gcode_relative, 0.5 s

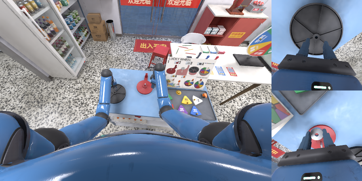R 560 -188 98, 0 0 -100, -83 55 0, 40. L 536 194 77, 0 0 -100, -39 92 0, 46. Base. Camera 97 -2 809, 50 -2 -87, -3 -100 0

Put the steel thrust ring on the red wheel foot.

T1 G91 G1 X37.7 Y68.4 Z-4.3 A0.0 B0.0 C0.0 S1.3
